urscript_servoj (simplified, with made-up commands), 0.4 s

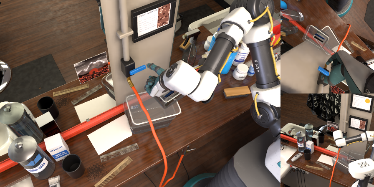R joints 10 136 129 102 -90 -59, 292 -494 350, 3 -96 -28, -1 28 -96, 23, tips 15 20 124, 15 73 126, 6 43 74, -10 40 66, -22 39 60. Torso joints 462. Camera 595 -55 1005, -29 -48 -83, -86 51 0
servoj([0.1762, 2.3790, 2.2576, 1.7721, -1.5633, -1.0283])
rq_move(193)
set_thumb([0.015, 0.020, 0.124])
set_index([0.015, 0.073, 0.126])
set_middle([0.006, 0.043, 0.074])
set_ring([-0.010, 0.040, 0.066])
set_little([-0.022, 0.039, 0.060])
set_torso([0.462])

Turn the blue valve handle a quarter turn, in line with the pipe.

servoj([0.2503, 2.0349, 2.2322, 1.5360, -1.8316, -1.0684])
rq_move(216)
set_thumb([0.015, 0.026, 0.124])
set_index([0.015, 0.068, 0.125])
set_middle([0.007, 0.044, 0.074])
set_little([-0.021, 0.039, 0.059])
